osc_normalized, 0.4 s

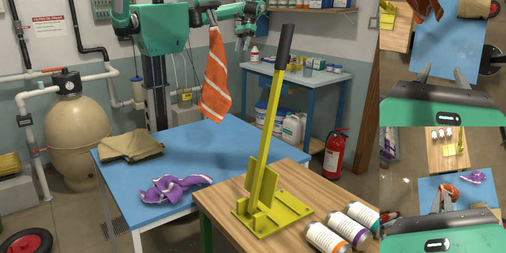R 748 -39 1451, 53 2 -85, 3 -100 0, 7. L 633 197 1300, 17 -41 -89, -98 -1 -18, 60. Base. Camera 1904 -784 1586, -81 42 -41, 48 88 -5

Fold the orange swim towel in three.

[0.002, -0.005, -0.001, 0.000, 0.000, 0.000, 0.92, 0.002, -0.004, 0.000, 0.000, 0.000, 0.000, -0.08, 0.000, 0.000, 0.000]
